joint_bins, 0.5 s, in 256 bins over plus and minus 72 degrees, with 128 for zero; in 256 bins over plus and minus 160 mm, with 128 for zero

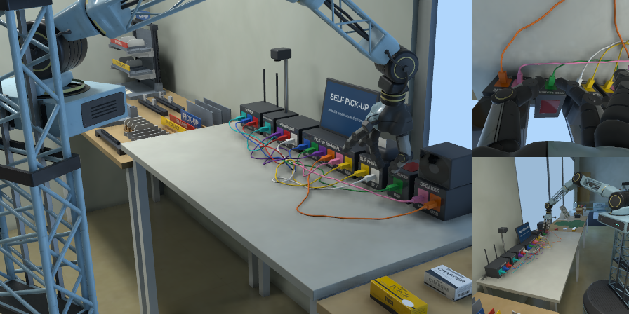R joints 70 63 28 74 -22 49 -110, 570 -639 125, 12 9 -99, 35 93 12, 19, tips 0 -23 175, 30 118 162, 0 20 178, -30 118 163. Torso joints 632. Base. Camera -932 -1194 705, 78 53 -33, 55 -83 -4

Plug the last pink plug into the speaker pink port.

111 116 121 149 126 110 153 35 128 127 128 128 130 127 128 128 128 128 130 127 128 128 128 128
